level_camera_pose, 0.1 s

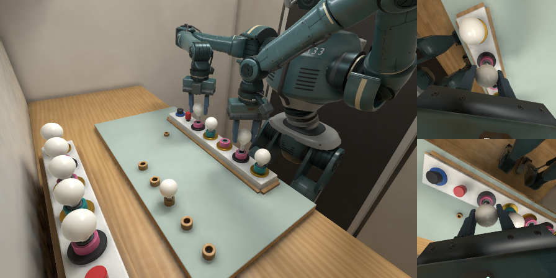R -20 339 761, 0 100 0, 98 0 -22, 44. L 126 339 569, 0 100 0, -100 0 -9, 44. Base. Camera 1287, 3 52 85, 100 -5 0
R495585440500600500598500478044 L531585392500600500400500491044 B500500500

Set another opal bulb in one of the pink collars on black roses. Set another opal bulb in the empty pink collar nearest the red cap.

R495586440500600500598500478041 L531586392500600500400500491041
